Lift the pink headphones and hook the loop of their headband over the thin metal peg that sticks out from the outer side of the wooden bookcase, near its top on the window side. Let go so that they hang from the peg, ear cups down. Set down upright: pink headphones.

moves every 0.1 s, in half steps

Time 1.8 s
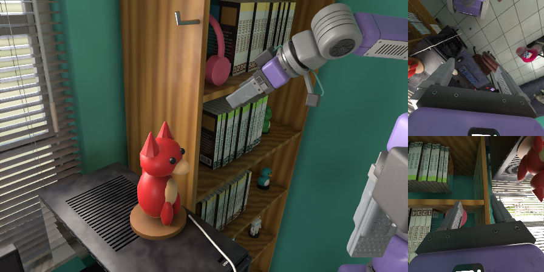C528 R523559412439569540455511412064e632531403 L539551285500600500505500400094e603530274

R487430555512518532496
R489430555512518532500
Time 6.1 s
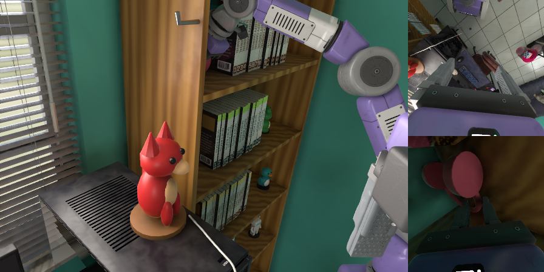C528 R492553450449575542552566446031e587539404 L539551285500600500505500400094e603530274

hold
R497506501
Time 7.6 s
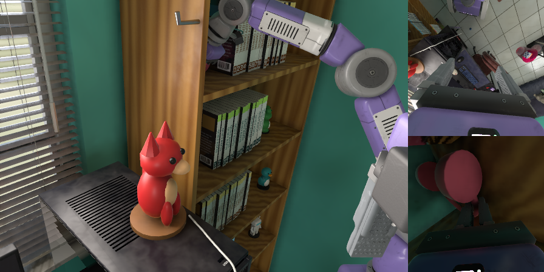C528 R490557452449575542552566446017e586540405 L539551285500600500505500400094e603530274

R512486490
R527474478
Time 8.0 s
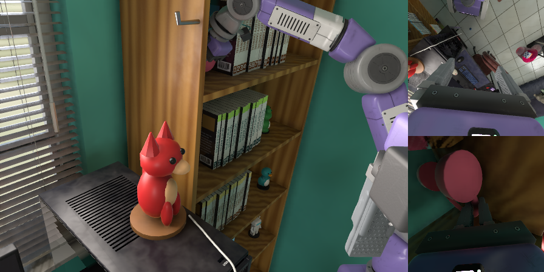C528 R494554449449576541553565445017e593536404 L539551285500600500505500400094e603530274

R577474432488498515500
R578476430480498520500
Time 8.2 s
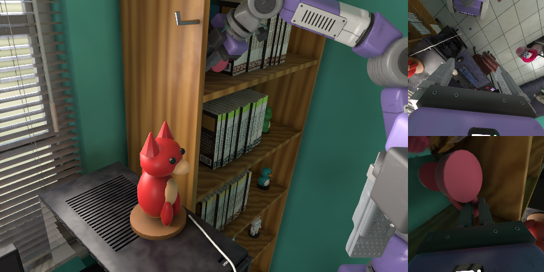C528 R504551440445574538549566443017e606532404 L539551285500600500505500400094e603530274

R576476430474498525500
R575476431472500526500
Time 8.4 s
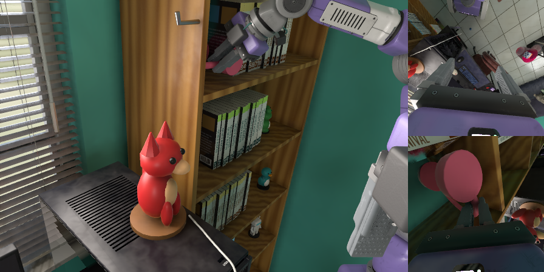C528 R510549435440573533545565439017e619530404 L539551285500600500505500400094e603530274

R576474430472498526500
R576472430472498526500
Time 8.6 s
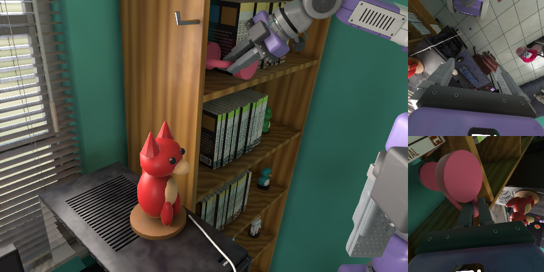C528 R521546425431569523538561430017e631531404 L539551285500600500505500400094e603530274

R572474435471498528500
R565476438471498528500
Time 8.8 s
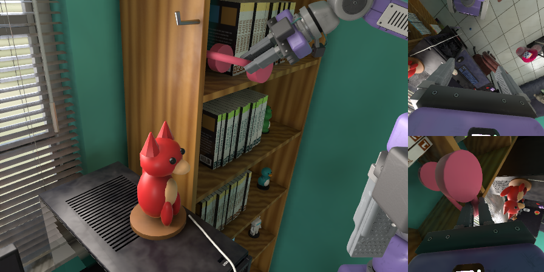C528 R529543418424563515532557424017e643533403 L539551285500600500505500400094e603530274

R550478448473498527500
R536478460473500527500
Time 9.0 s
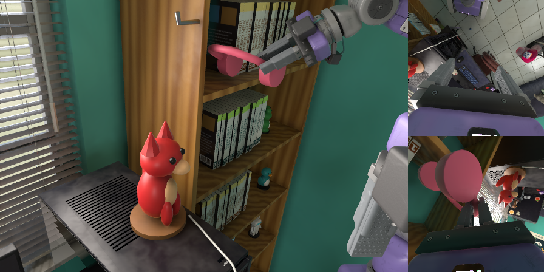C528 R535541412418557509527551418017e652536403 L539551285500600500505500400094e603530274

R519482471473500527500
R509484480473498527500
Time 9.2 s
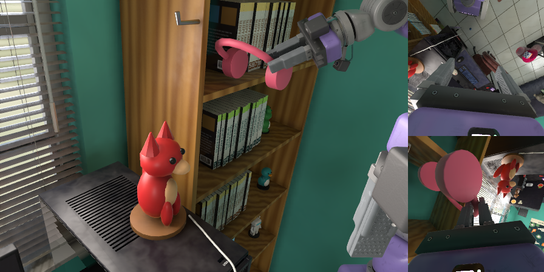C528 R537539409413549503522545413017e657539404 L539551285500600500505500400094e603530274

R506484483473498529500
R506484483471498528500
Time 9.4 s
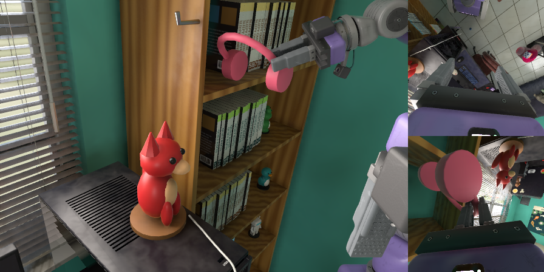C528 R538537407408540498519537409017e661542405 L539551285500600500505500400094e603530274

R509484482473500527500
R508484484473500527500
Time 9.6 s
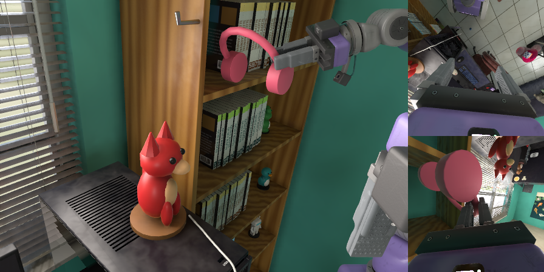C528 R539536405405530494515529406017e664545406 L539551285500600500505500400094e603530274

R508484484473500527500
R508484484473498529500
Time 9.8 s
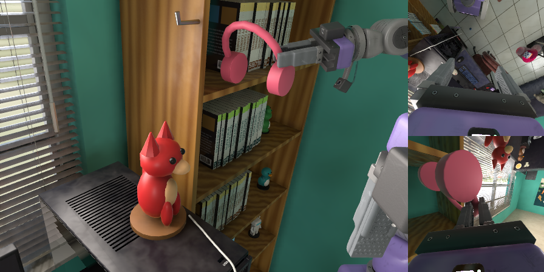C528 R539534403402520491513520403017e667547407 L539551285500600500505500400094e603530274

R508482484473498529500
R510482484473498527500
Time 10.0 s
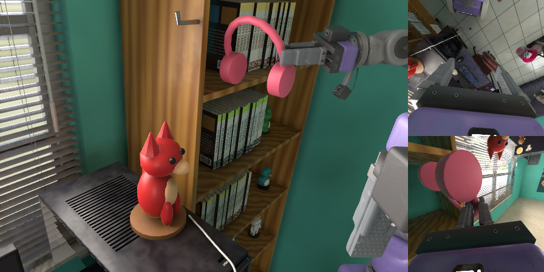C528 R540532401401508489512511401017e670550408 L539551285500600500505500400094e603530274

R510484484473500527500
R509484486473500529500
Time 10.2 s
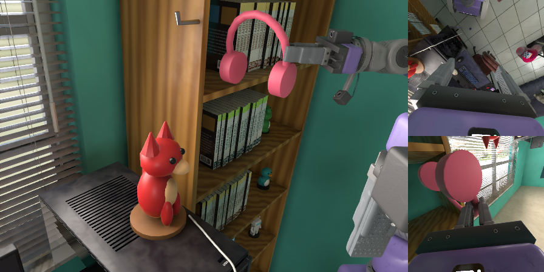C528 R541530400401497488512502401017e672552409 L539551285500600500505500400094e603530274

R509484486473500527500
R508486488477498522500
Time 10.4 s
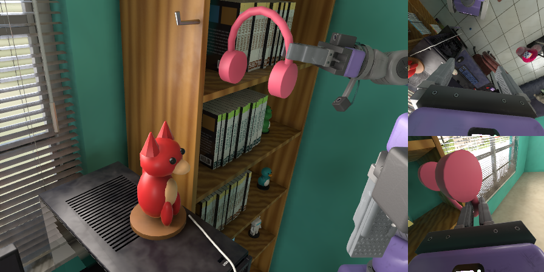C528 R542529398402486489512492401017e673554409 L539551285500600500505500400094e603530274

R505490491486498516500
R504492495490500511500
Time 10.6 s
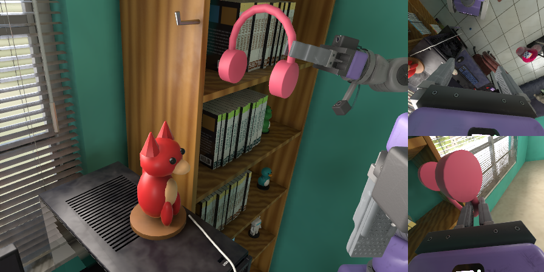C528 R543528397402481489513488402017e673555411 L539551285500600500505500400094e603530274

R503496497495500507500
hold
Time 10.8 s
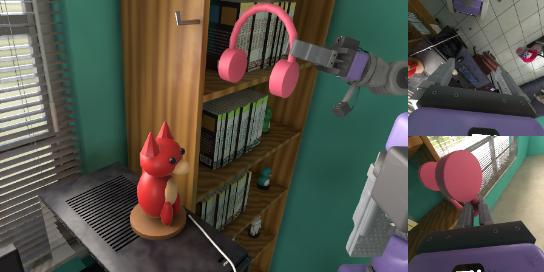C528 R543527397403477490513485402017e673555411 L539551285500600500505500400094e603530274

hold
R498498499
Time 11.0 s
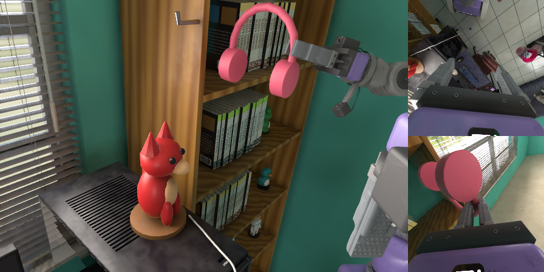C528 R543527397403477490514485402017e673555411 L539551285500600500505500400094e603530274

R488498487
R476498472500498500500
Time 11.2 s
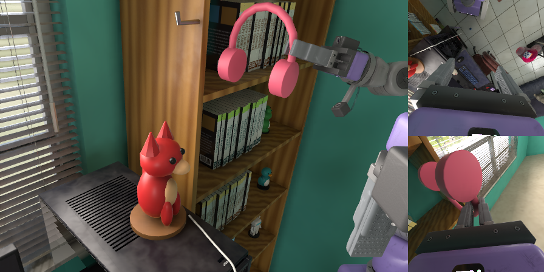C528 R542527396403477490514485402017e673554410 L539551285500600500505500400094e603530274

R459496455500496500500
R446496443503494499500
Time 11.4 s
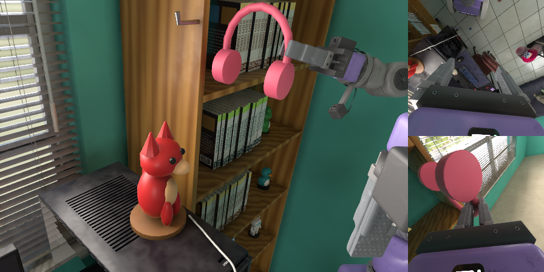C528 R540527393403477489515485402017e669549409 L539551285500600500505500400094e603530274

R437496433503492499500
R431496433503492499500
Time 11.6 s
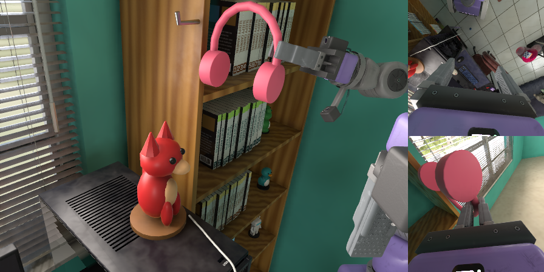C528 R531527384403478486518486403017e662544407 L539551285500600500505500400094e603530274

R421496446503494499500
R414498467503494499500
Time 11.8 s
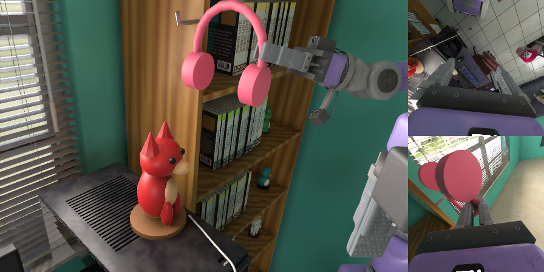C528 R525526379404479484520486403017e652538406 L539551285500600500505500400094e603530274

R415498501
R418498532
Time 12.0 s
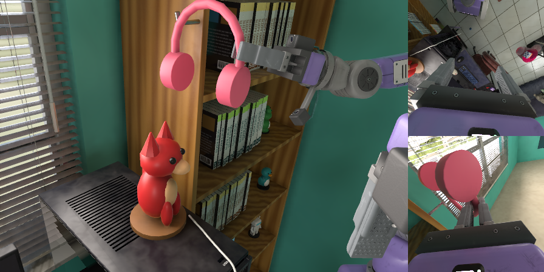C528 R513526377404480481522486403017e643535407 L539551285500600500505500400094e603530274

R431498552
R447500560
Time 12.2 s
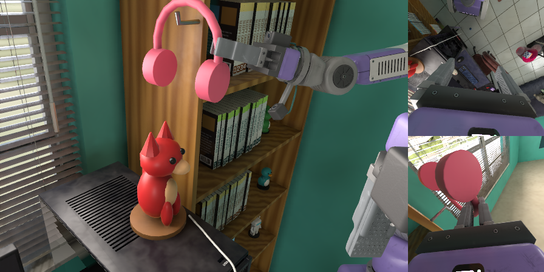C528 R505526382404480481522486403017e635534409 L539551285500600500505500400094e603530274

R473500563
R499500561
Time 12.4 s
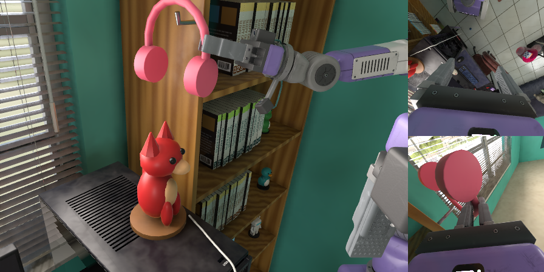C528 R502526387404480481522487403017e632535411 L539551285500600500505500400094e603530274

R517504555
R519510543500500500500
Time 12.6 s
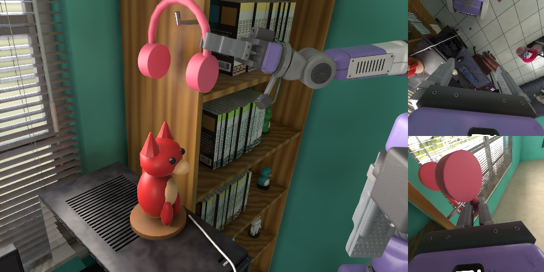C528 R503527395404480481522486403017e634536414 L539551285500600500505500400094e603530274

R513520524
R506526508
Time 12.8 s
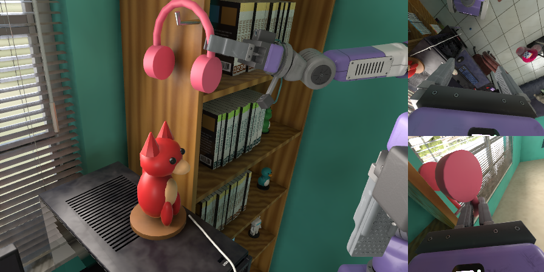C528 R505529398404480481522486403017e636538416 L539551285500600500505500400094e603530274

R501528503
R502524501
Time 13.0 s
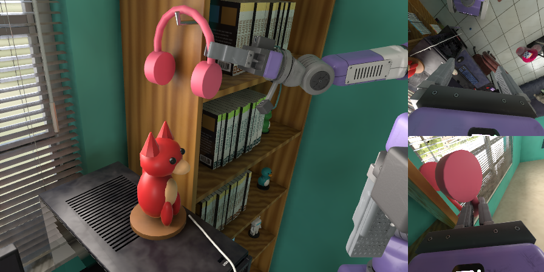C528 R505532398404480481522486403017e636538417 L539551285500600500505500400094e603530274

R502514501
hold
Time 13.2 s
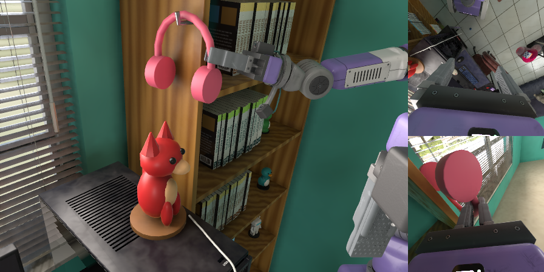C528 R505534398404480481522486403017e636538416 L539551285500600500505500400094e603530274

hold
R498500499500500500530
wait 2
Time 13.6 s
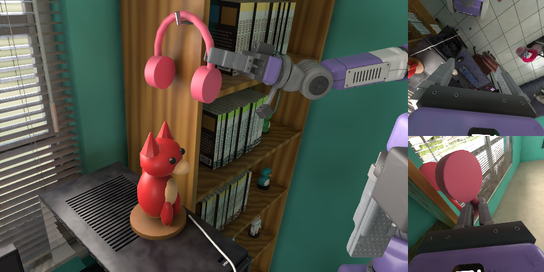C528 R505534398404480481522486403017e636538416 L539551285500600500505500400094e603530274

hold
hold
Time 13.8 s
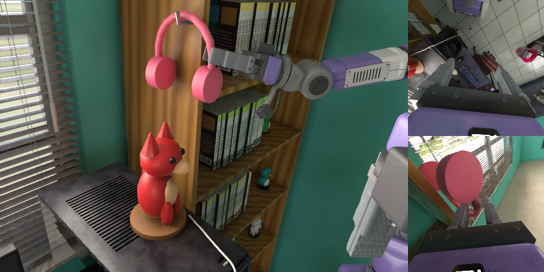C528 R505534398404480481522486403035e636538416 L539551285500600500505500400094e603530274

hold
R504502499
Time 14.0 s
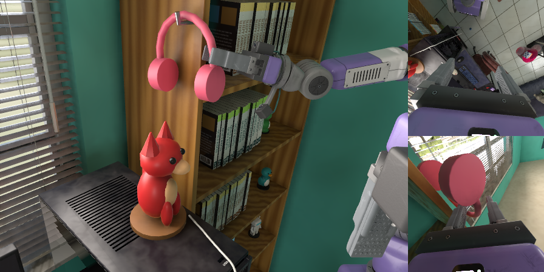C528 R505534398404480481522486403047e635538416 L539551285500600500505500400094e603530274

R518504502
R536508506
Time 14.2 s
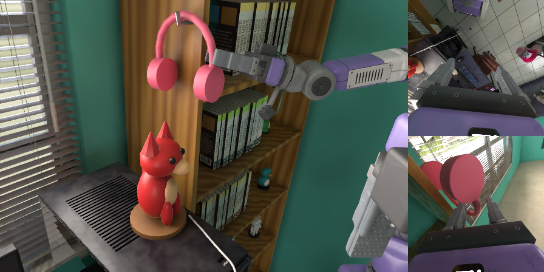C528 R507534399404480481522486403047e637538417 L539551285500600500505500400094e603530274

R559512513
R577516515
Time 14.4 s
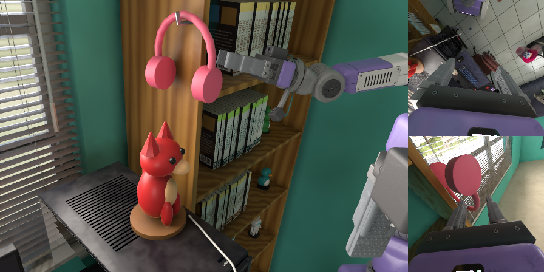C528 R514536400404480481522486403047e643541419 L539551285500600500505500400094e603530274

R586516516
R580516514
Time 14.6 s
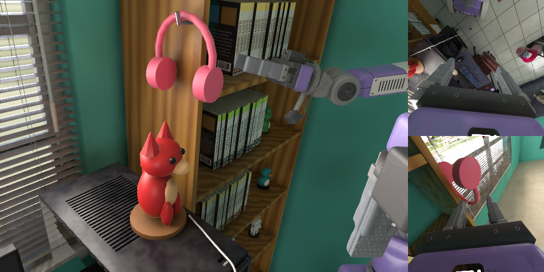C528 R524538402404480481522486403047e653546421 L539551285500600500505500400094e603530274

R560514511
R540510508
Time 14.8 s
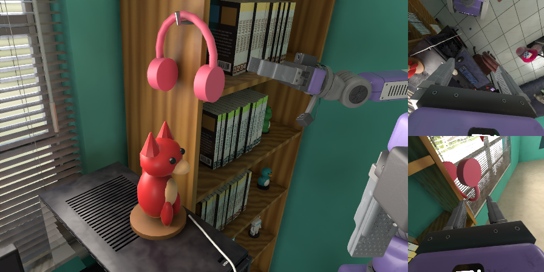C528 R530539403404480481522487403047e660552422 L540551285500600500505500400094e603530274

R518504504
hold
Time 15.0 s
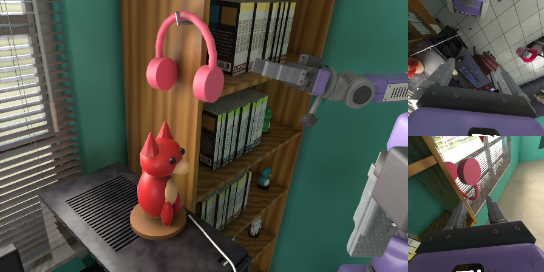C528 R531539403404480481522486403047e662554423 L539551285500600500505500400094e603530274

R500500500
hold
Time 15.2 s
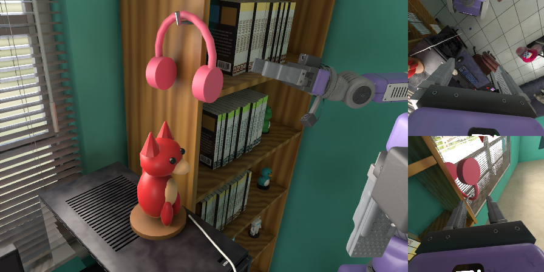C528 R531539403404480481522486403047e662554423 L539551285500600500505500400094e603530274

hold
hold
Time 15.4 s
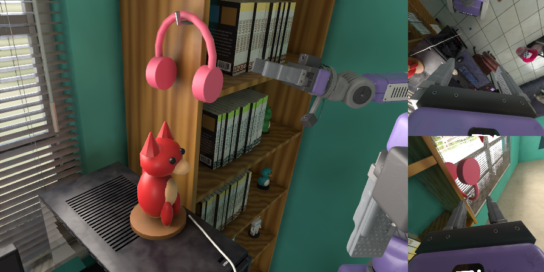C528 R531539404404480481522486403047e662554423 L539551285500600500505500400094e603530274

hold
hold
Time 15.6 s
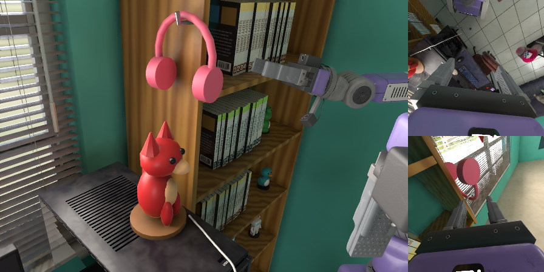C528 R531539404404480481522486403047e662554423 L539551285500600500505500400094e603530274

hold
hold
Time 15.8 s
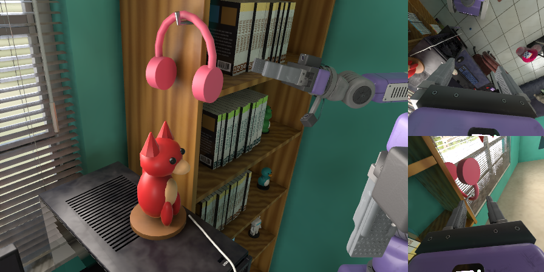C528 R531539403404480481522486403047e662554423 L539551285500600500505500400094e603530274

done
